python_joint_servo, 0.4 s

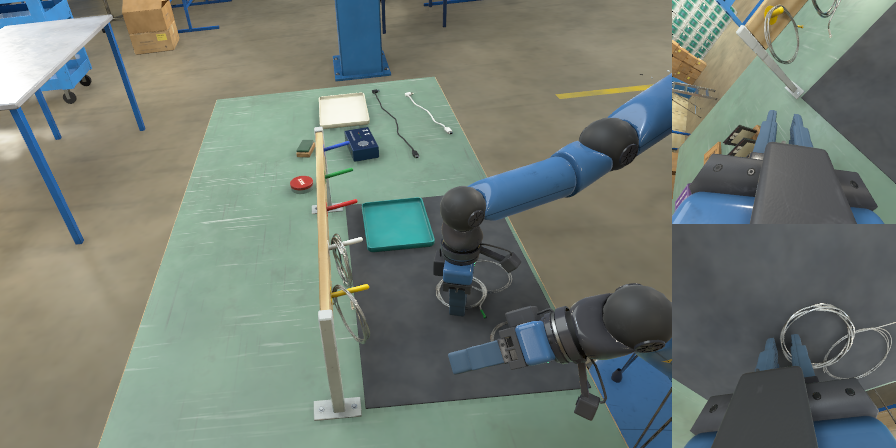R joints -31 66 27 0 -94 43, 652 123 867, -1 0 -100, -21 -98 0, 22. L joints 25 28 110 28 -83 -70, 675 378 1015, 86 -11 -50, -45 -61 -65, 22. Torso joints 558. Camera 755 860 1614, 12 -80 -59, -99 -8 -9
right.servo_j([-0.534, 1.156, 0.475, 0.002, -1.638, 0.745])
right.gripper.move(0.022)
left.servo_j([0.435, 0.485, 1.913, 0.483, -1.441, -1.215])
left.gripper.move(0.022)
torso.move(0.558)

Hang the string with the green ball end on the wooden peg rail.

right.servo_j([-0.533, 1.170, 0.430, 0.002, -1.608, 0.745])
right.gripper.move(0.000)
left.servo_j([0.434, 0.486, 1.910, 0.483, -1.440, -1.215])
